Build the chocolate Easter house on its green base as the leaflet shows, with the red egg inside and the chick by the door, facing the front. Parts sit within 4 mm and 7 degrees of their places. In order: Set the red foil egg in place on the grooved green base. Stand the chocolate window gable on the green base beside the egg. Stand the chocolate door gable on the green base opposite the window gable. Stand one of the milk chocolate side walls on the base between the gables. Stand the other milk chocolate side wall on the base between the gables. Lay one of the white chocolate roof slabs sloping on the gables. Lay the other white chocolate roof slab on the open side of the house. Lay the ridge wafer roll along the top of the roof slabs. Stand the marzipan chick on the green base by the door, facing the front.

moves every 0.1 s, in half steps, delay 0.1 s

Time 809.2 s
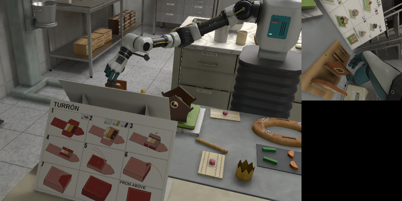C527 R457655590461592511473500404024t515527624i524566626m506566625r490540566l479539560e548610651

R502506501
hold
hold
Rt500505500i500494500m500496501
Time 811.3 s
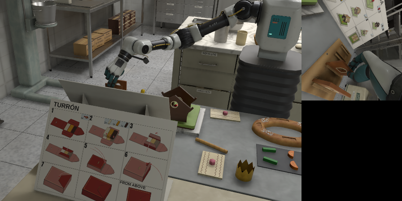C527 R456656590461591511473500404003t515536624i525554626m507555625r490540559l479540554e548610650

R507448501500498500500
R513438498500494500500
R527444489500484500500r499501499l500501498
R542462481500474500500
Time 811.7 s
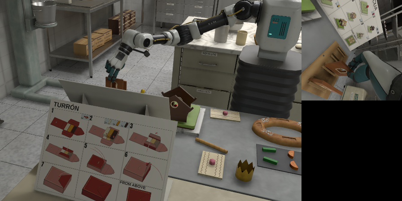C527 R459645589460591509478500402003t515536624i525553626m507555625r490541557l478541552e546605655

R553472474500468500500
R556474471500464500500r500502499
R557474472500464500500
R556476474498464499500
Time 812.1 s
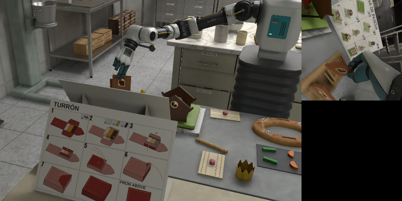C527 R469641583459591499503500400003t515536624i525553626m507555625r490543556l478542551e545599661

R556474471498462499500
R556474471500462500500
R556474471500462500500
R556476471500464500500
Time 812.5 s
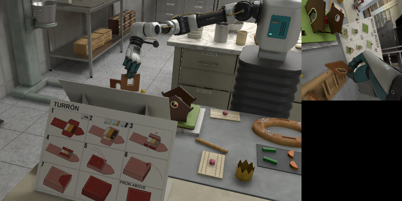C527 R481636576461591488530500405003t515536624i525553626m507555625r490543556l478542551e544596663

R556474471498464499500
R556474471500464497500
R556476471501462498500
R556476471500462500500
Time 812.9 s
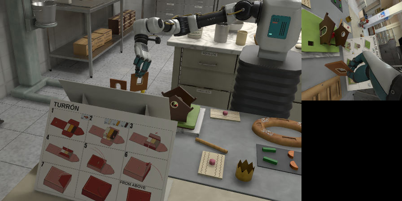C527 R492632569466591478555500416003t515536624i525553626m507555625r490543556l478542551e544598659

R554476470500464500500
R553474471500464500500
R553474471500464500500
R553476471500464500500
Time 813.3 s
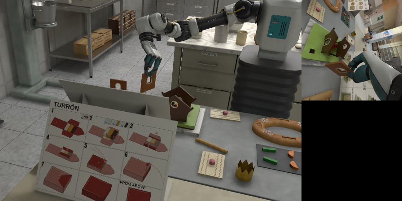C527 R503627562473591469575500434003t515536624i525553626m507555625r490543556l478542551e544602650

R554476470501464498500
R553476471501464498500
R553476471500464500500
R550478472500466500500
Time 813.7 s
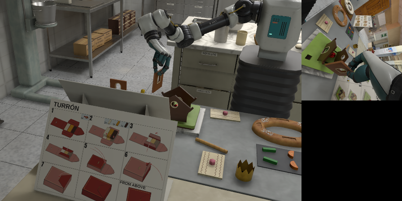C527 R514623556482591463590500456003t515536624i525553626m507555625r490543556l478542551e546605638

R543490476500470500500
R535504483500478500500
R522514490500486500500
R510516498
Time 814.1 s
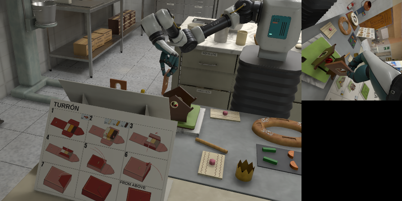C527 R522623551489591461596500473003t515536624i525553626m507555625r490543556l478542551e549608629

R503510503
hold
hold
hold
hold
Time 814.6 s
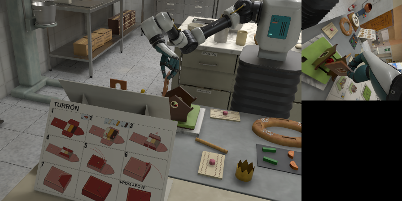C527 R522625551489591461596500473003t515536624i525553626m507555625r490543556l478542551e549609630

R504498501501502498500
R504500501502504494500
R506502500504504493500
R504506498502504494500
R503522500501504496500
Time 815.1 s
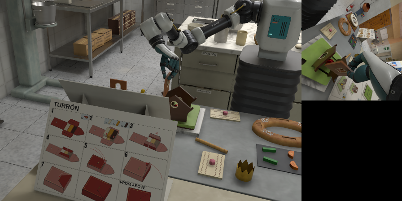C527 R522626551492592463596496471003t515536624i525553626m507555625r490543556l478542551e550609629

R503538503
R503548503
R503552503t503515495i497491497
R504556501
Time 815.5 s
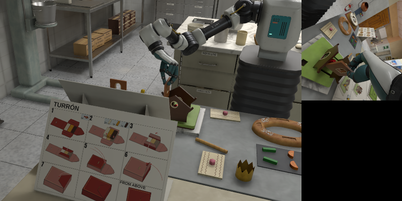C527 R522635551493593463595495469003t515536624i525553626m507555625r490543556l478542551e552613630

R503554500
R503542500
R503528503
R503512503
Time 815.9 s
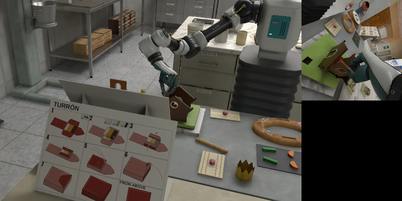C527 R522646551493593463595495469003t515536624i524553626m507555625r490543556l478542551e554616630

hold
hold
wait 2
R504496501
R503500503501498498500
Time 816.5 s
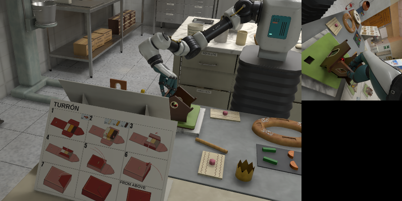C527 R522648551493593463595495469003t515536624i524554626m507555625r490543556l478542551e554616630

R502504501503496497500
R502504501
R503506500
R503506503
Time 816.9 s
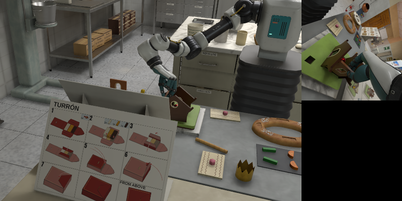C527 R522650551495593464596494471003t515536624i524553626m507555625r490543556l478542551e554616628

R503506503
R503506503
R503508503
R504508501
